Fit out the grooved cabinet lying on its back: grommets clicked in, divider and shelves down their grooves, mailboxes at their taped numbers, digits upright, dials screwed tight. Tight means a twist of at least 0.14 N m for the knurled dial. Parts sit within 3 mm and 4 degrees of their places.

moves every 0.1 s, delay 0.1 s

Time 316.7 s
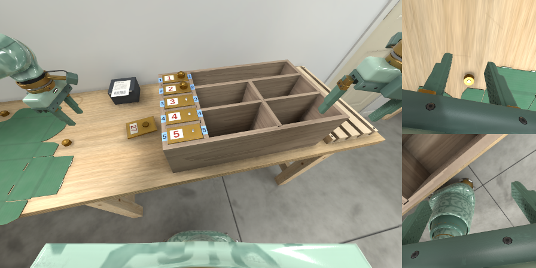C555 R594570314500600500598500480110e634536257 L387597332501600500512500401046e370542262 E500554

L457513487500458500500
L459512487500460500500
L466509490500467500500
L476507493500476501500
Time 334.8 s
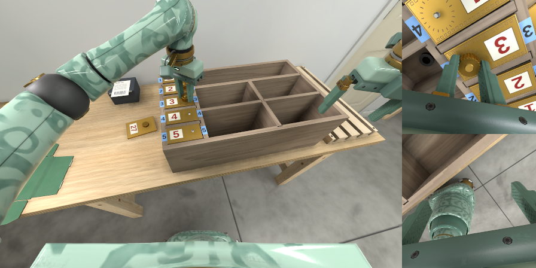C555 R594571314500600500598500480110e634536257 L486582344500600501426499568027e430550305 E500554

L500501498500553500500e500502500
L500501498500554500500
L499501498500555500500
L499501498500554500500
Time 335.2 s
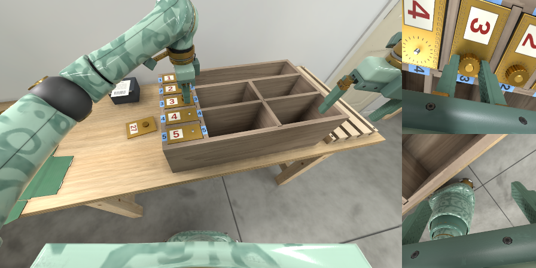C555 R594570314500600500598500480110e634536257 L487582344500600501486499599027e431551305 E500554

L499501498499542500500
L499501499499520500500
hold
hold
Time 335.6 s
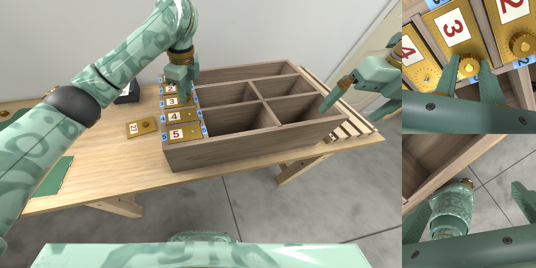C555 R594570314500600500598500480110e634536257 L486582344500600501543499590027e433555304 E500554

L500501498500500500510
hold
hold
L500499499
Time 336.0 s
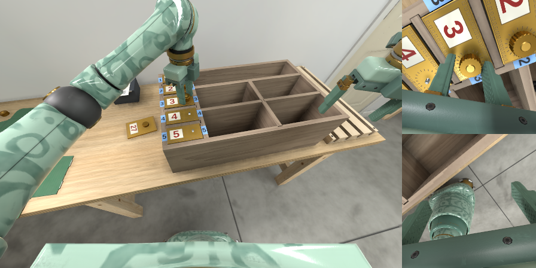C555 R594570314500600500598500480110e634536257 L486583344500600501544499590037e433556304 E500554

L500499499500496500500
L500499500500477500500
L500499500500457500500
L500499500500448500500
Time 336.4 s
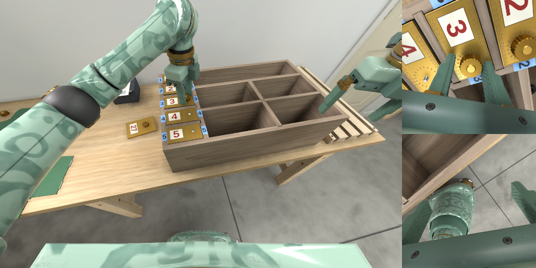C555 R594570314500600500598500480110e634536257 L487583344500600501522499597037e432553304 E500554

L500499499500446500500e493486501
L500499499500446500500
L500499500500446499500
L500499500499446499500
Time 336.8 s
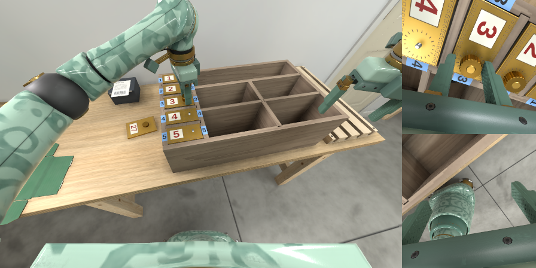C555 R594571314500600500598500480110e634536257 L487583344499600501454499589037e429548305 E500554

L500499499499446500500
L499499499500446500500
L500499500500447500500
L500499500500446500500
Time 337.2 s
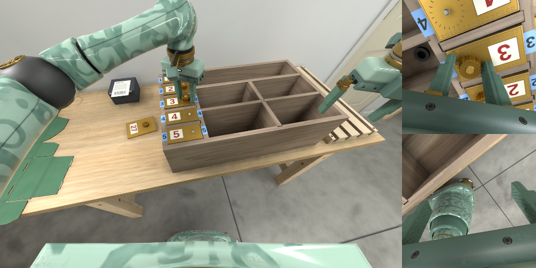C555 R594571314500600500598500480110e634536257 L486583344500600501404500528037e427541305 E500554

L500499500500446500500
L500499499500446499500
L500499499500446499500
L500499499500446500500
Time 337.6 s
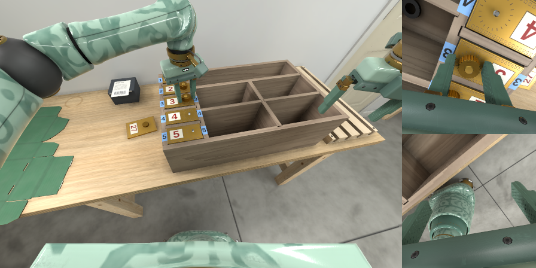C555 R594571314500600500598500480110e634536257 L487583344500600501413501450037e426534305 E500554

L500499500499446500500
L500499500499446500500
L500499500500446499500
L499499500500446500500
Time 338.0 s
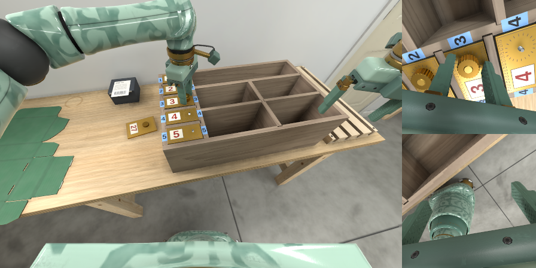C555 R594571314500600500598500480110e634536257 L487583344500600501476501403037e427527304 E500554

L499500499500447500500
L500500499500447499500
L501499499500446499500
L500499499499446500500
